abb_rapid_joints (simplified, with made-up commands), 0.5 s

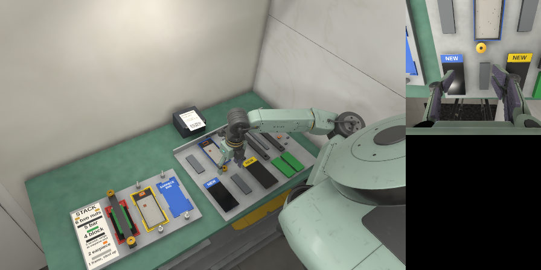R joints 70 105 -75 131 -69 90 61, 571 -8 101, 1 1 -100, 2 -100 -1, 77. Torso joints 588. Base. Camera 62 479 1021, 56 -39 -73, -53 -84 4
MoveAbsJ [70.4,105.0,-75.3,130.7,-69.3,90.3,61.5], v10, fine, tool0;
g_MoveTo 76.7;
Set_torso [588.0];
Set_base [0.0,0.0,0.0];

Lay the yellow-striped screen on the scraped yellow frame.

MoveAbsJ [89.9,99.1,-73.8,133.3,-72.6,95.1,43.4], v300, fine, tool0;
g_MoveTo 77.2;
Set_base [0.0,-0.1,0.0];
